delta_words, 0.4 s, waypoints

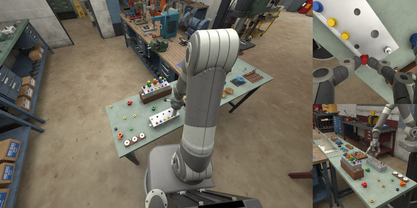R 157 749 476, 2 100 5, 28 -5 96, 9, tips 0 -19 175, 30 99 175, 0 14 178, -30 99 175. Base. Camera 866, 0 81 59, 100 0 0

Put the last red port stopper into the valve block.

R left 17 down 19 near 14 tipnear 1 close 9t500510496i500500500m500485494r500500500 B500500500
